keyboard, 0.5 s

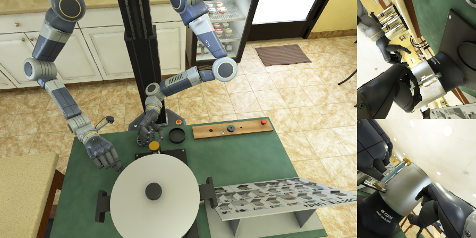R -219 621 240, 47 61 -64, 53 -77 -35, 27, tips 15 18 124, 15 76 125, 6 43 74, -10 40 66, -22 39 60. L -91 630 332, 55 17 -82, 83 1 56, 0, tips 18 -37 106, 19 -52 108, 6 -45 65, -10 -42 57, -22 -41 52. Base. Camera 807, -1 81 59, 100 2 0

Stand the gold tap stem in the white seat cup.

R> x1 L> f3 thumb 1 0 0
